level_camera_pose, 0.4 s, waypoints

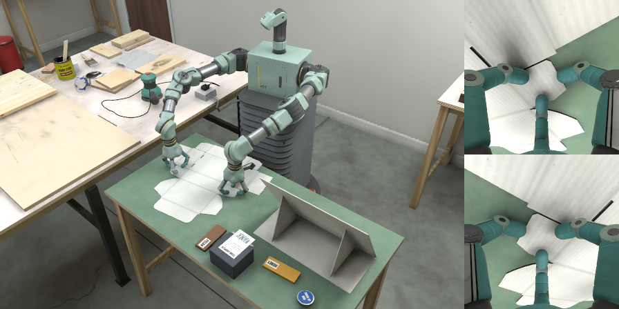R -313 1233 1467, 10 99 -6, 85 -11 -52, 39, tips 0 -30 133, 23 14 132, -23 14 132. L -53 1233 1307, -10 99 6, 85 11 -52, 38, tips 0 29 133, 23 -13 132, -23 -13 132. Base. Camera 1236, -3 62 79, 100 4 0
R422808617510599494585489448039t500500500i500500500m500500500 L487808577490599506585511448038t500500500i500500500m500500500 B500500500

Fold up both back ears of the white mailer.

R423804616510599494585488448024t500509498i501500500m499500500 L485804578490599506584512448024t500492498
